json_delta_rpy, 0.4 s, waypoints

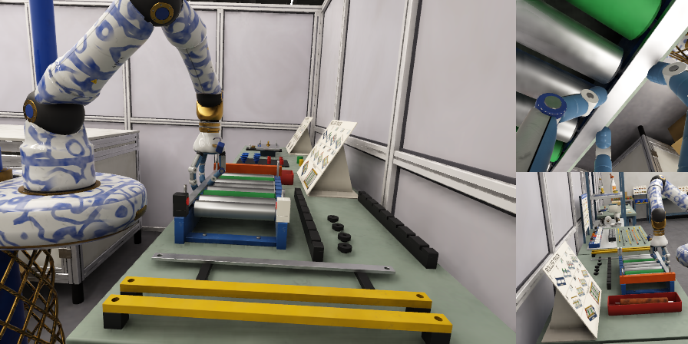R 360 207 76, 0 -1 -100, -100 0 0, 57, tips 0 -3 144, 46 28 147, -45 28 146. Base. Camera 533 -672 286, -3 98 -19, 100 4 4

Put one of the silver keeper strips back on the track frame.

{"arm": {"position": {"x": -0.4, "y": 0.0, "z": -5.2}, "rotation": {"roll": 0.7, "pitch": -0.3, "yaw": 0.5}, "grip": 0.30, "thumb": {"thumb_x": 0.0, "thumb_y": 9.9, "thumb_z": -6.0}, "index": {"index_x": -1.6, "index_y": -8.3, "index_z": -0.2}, "middle": {"middle_x": 1.9, "middle_y": -8.4, "middle_z": -0.4}}, "base": {"forward": 0.0, "left": -0.4, "turn_left": 0.0}}
